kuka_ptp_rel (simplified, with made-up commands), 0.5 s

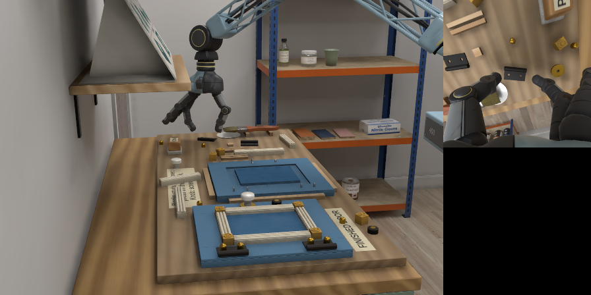R joints 28 50 -1 72 10 60 -20, 789 -366 68, 3 13 -99, 97 -24 0, 64, tips 0 -45 176, 30 125 157, 0 42 178, -30 125 157. Torso joints 529. Base. Camera 743 1292 507, 0 -95 -30, -100 1 -1

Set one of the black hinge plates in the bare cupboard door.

PTP_REL {A1 -0.10, A2 0.27, A3 -0.62, A4 0.29, A5 0.45, A6 -0.53, A7 2.24}
GRIP(61.0)
SET_thumb({thumb_x 0.0, thumb_y 2.8, thumb_z 0.6})
SET_middle({middle_x 0.0, middle_y -1.9, middle_z -0.1})
